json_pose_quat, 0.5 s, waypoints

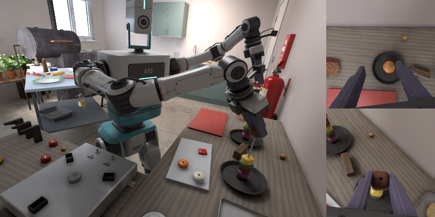R 614 122 225, 26 56 -79, 91 -42 0, 34. L 472 437 334, 32 20 -93, 54 -84 0, 65. Base. Camera 762 -461 490, -68 63 -39, 66 75 6
{"right": {"position": [0.614, 0.122, 0.225], "rotation": [0.176, -0.797, -0.507, -0.276], "gripper": 0.034}, "left": {"position": [0.472, 0.437, 0.334], "rotation": [0.054, -0.941, -0.278, -0.185], "gripper": 0.065}, "base": [0.000, 0.000, 0.000]}

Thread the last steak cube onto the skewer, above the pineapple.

{"right": {"position": [0.614, 0.122, 0.141], "rotation": [0.176, -0.798, -0.507, -0.276], "gripper": 0.032}, "left": {"position": [0.472, 0.438, 0.334]}}
